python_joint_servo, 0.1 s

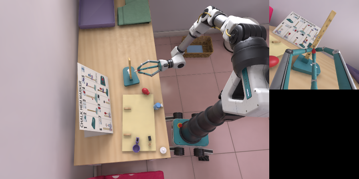R joints 6 59 -70 75 -112 -63 -98, 461 -321 884, 96 28 2, 28 -96 0, 9, tips 0 -14 198, 10 5 199, -7 4 199. Torso joints 525. Camera 438 299 2063, 4 -37 -93, -100 -6 -2
arm.servo_j([0.100, 1.032, -1.222, 1.310, -1.948, -1.097, -1.704])
arm.gripper.move(0.009)
arm.move_thumb(0.000, -0.014, 0.198)
arm.move_index(0.010, 0.005, 0.199)
arm.move_middle(-0.007, 0.004, 0.199)
torso.move(0.525)

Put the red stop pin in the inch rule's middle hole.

arm.servo_j([0.122, 1.021, -1.213, 1.314, -1.933, -1.055, -1.712])
arm.gripper.move(0.019)
arm.move_thumb(0.000, 0.006, 0.191)
arm.move_index(-0.015, -0.012, 0.186)
arm.move_middle(0.017, -0.013, 0.186)
